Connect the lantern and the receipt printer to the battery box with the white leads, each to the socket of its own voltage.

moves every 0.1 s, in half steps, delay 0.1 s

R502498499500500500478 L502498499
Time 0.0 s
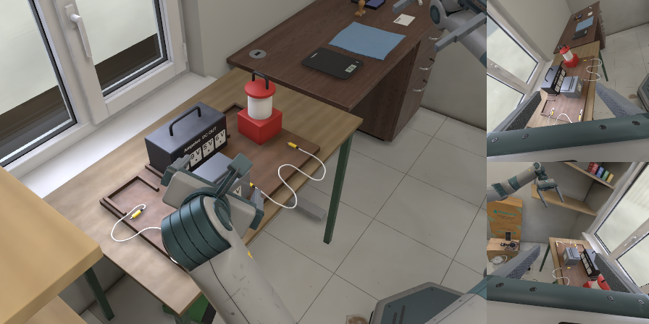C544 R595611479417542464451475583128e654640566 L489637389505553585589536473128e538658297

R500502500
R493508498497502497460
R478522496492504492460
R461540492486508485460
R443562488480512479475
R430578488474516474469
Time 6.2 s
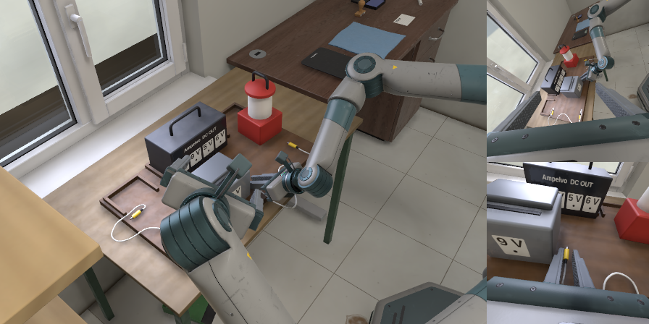C544 R501736480438557553565500576020e584661510 L489637389505553585589536473128e538658297

hold
hold
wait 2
R504492501
R506486500
R508474506
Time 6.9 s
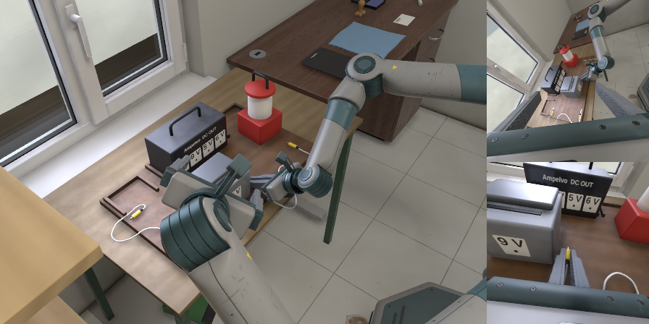C544 R501735480438557553565500576010e584661510 L489637389505553585589536473128e538658297

R507464517
R499454544e513466534
R488452570e521458546
R472458597e527462553
R458468613e532470556
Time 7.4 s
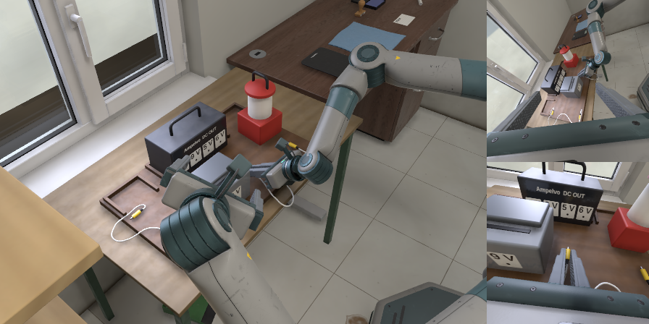C544 R501728487438557553565500576010e586656515 L489637389505553585589536473128e538658297

R444482617e526484543
R438492610500498500500e521494532
R440500591e510504516
R446506570e503510503 L504498501
R461508546
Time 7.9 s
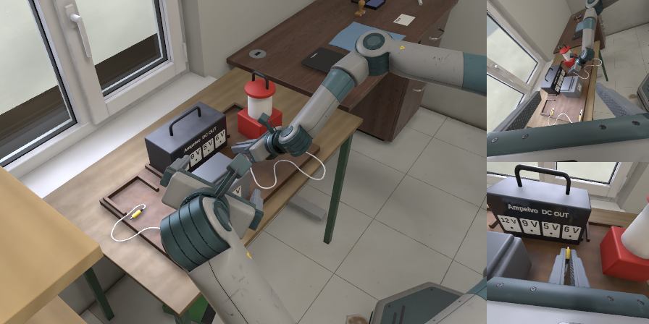C544 R489726509438558553565499576010e591652523 L489637389505553585589536473128e538658297

R474504526
R489502511
hold
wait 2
R501500502
R499500504
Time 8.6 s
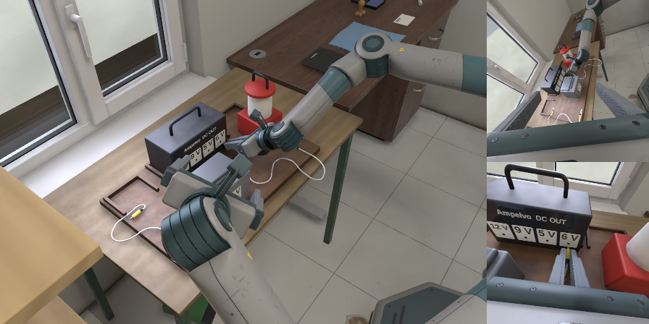C544 R485727514438558553564500576010e591653523 L489637389505553585589536473128e538659297

R495500505
R494500508498502501500
R492500508
R492500508
R490498511500500500500
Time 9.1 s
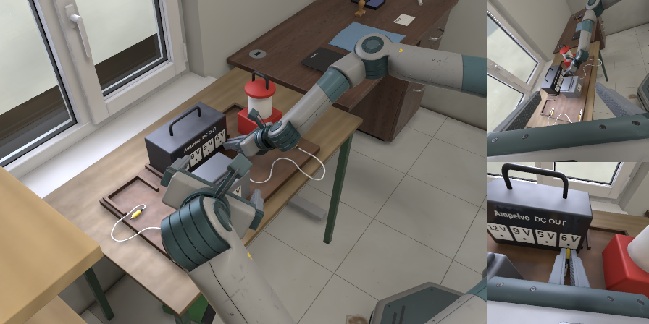C544 R483727515438558553565500576010e590654522 L489637389505553585589536473128e538659297

R489498511
R485498514
R484498517
R484498517
R484498517
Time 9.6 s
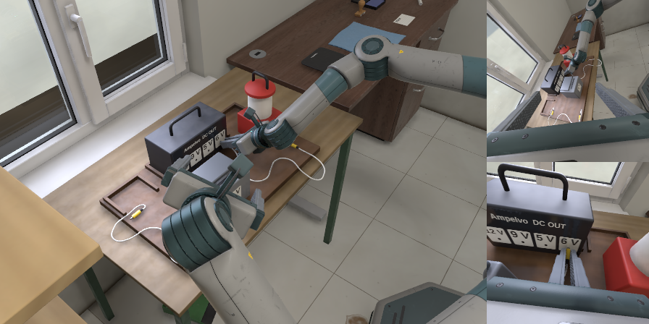C544 R481727516439559553565500576010e590654521 L489637389505553585589536473128e538659297

R486498516
hold
hold
R498498507
R504498501
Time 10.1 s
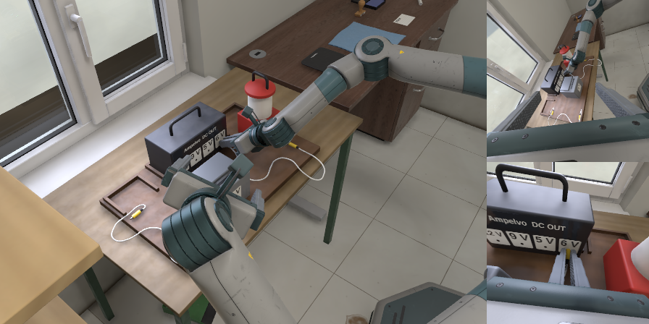C544 R480727517439559553565499576010e590654521 L489637389505553585589536473128e538659297

hold
R504498499501500502515
hold
hold
hold
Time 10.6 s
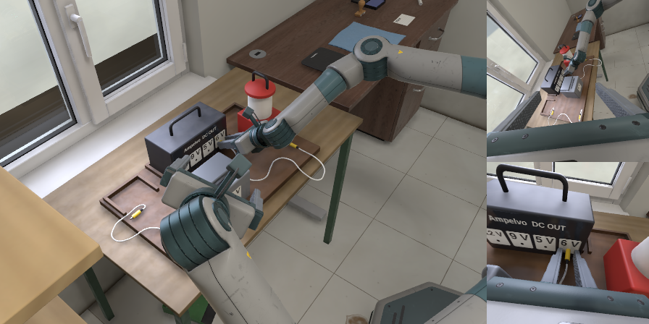C544 R480727517438558553565500576025e590654521 L489637389505553585589536473128e538659297

R504496501
R508492498
R512486497
R525476491
R540466487500500500503e514472521
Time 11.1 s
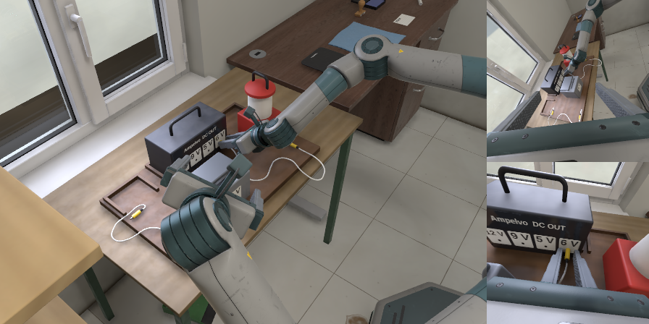C544 R481726516438558553565500576025e590654522 L489637389505553585589536473128e538659297

R565456487e521464534
R588452489e533458547 Le497500505
R614460494500500500500e545462560
R630468498501498502500e555468566
R642482503
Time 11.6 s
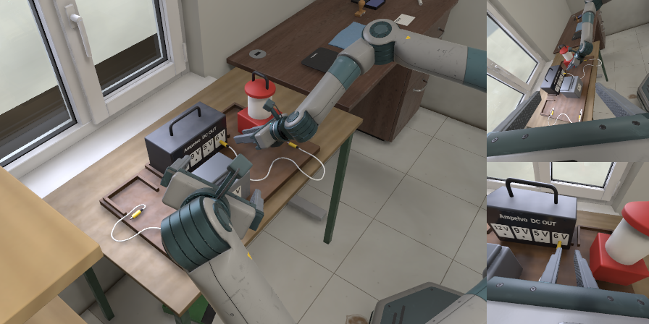C544 R497718514438558553565500576028e596647530 L489637389505553585589536473128e538658297

R647496506500500500504
R648510510500500500500e565508563
R646522512e563516556
R639532514e559518550
R626538516e555528543
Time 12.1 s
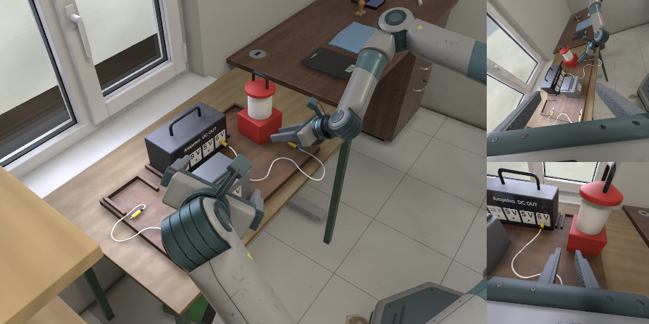C544 R526719515436557552564501577032e610645544 L489637389505553585589536473128e538659297

R606538515e547528535
R584534513e539526529
R558526509500500500500e525520516
R537518507
R519508503
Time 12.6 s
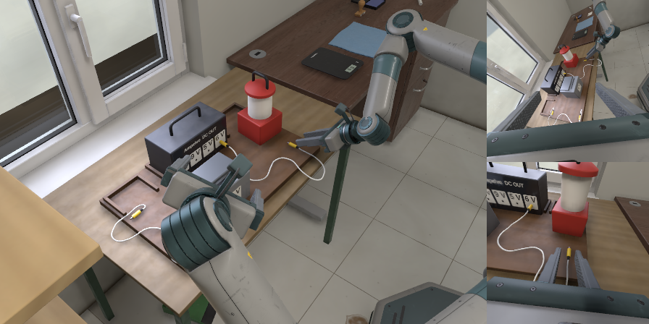C544 R544726517436557552563501577032e619650551 L489637389505553585589536473128e538659297

hold
R504500501
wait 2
R499502504
R492508508
R482518517
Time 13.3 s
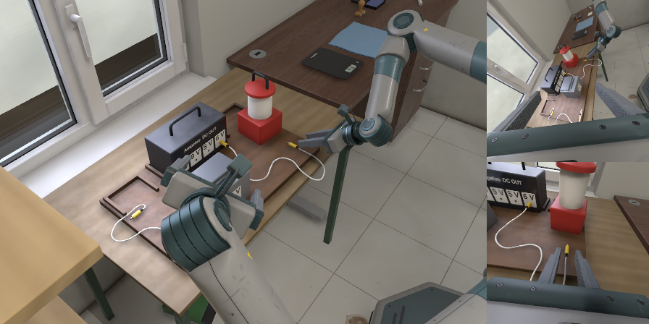C544 R545727517436557552564501577032e620651552 L489637389505553585589536473128e538658297

R475526523
R472532526
R473532524502498499500
R479528520
R483522515e495506497
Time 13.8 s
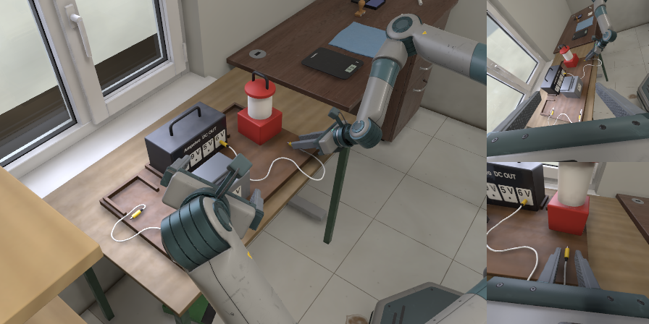C544 R540733522437557552563500577032e621653552 L489637389505553585589536473128e538658297

R490516509
R495510505
R499506502
hold
hold
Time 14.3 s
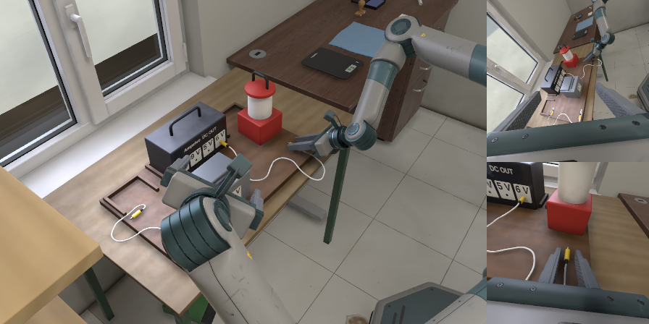C544 R538736524436557552563500578032e620655551 L489637389505553585589536473128e538659297

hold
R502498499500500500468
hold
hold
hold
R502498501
